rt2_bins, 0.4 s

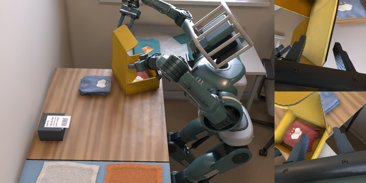R 466 -476 268, 37 59 -72, 85 -53 -1, 53. L 404 -180 228, 56 -64 -53, 75 66 0, 58. Base. Camera 432 1168 1220, -3 -75 -66, -100 1 3

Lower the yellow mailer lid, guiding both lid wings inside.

0 137 123 128 125 130 127 150 128 130 127 128 128 132 130 128 128 128
